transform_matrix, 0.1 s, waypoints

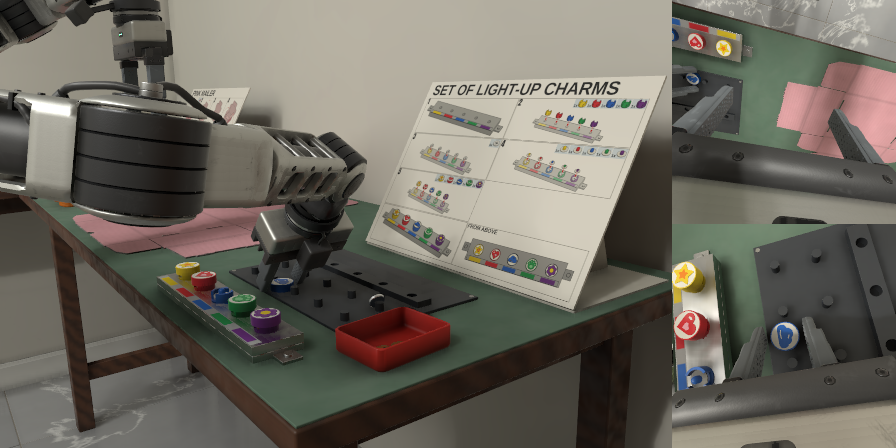R 496 -162 800, 0 64 -77, 100 0 0, 42. L 403 61 1021, 0 0 -100, 0 100 0, 110. Base. Camera 123 -877 1051, 53 82 -22, 84 -55 -3
right matrix: 0.001 1.000 -0.001 0.496 0.766 0.000 0.643 -0.162 0.643 -0.001 -0.766 0.800; gripper: 0.042
left matrix: -1.000 0.000 0.000 0.403 0.000 1.000 0.000 0.061 0.000 0.000 -1.000 1.021; gripper: 0.110
base: 0.000 0.000 0.000

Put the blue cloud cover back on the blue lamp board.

right matrix: -0.004 1.000 -0.009 0.496 0.762 0.008 0.647 -0.162 0.647 -0.004 -0.762 0.800; gripper: 0.000
left matrix: -1.000 0.001 0.000 0.403 0.001 1.000 0.000 0.061 0.000 0.000 -1.000 1.021
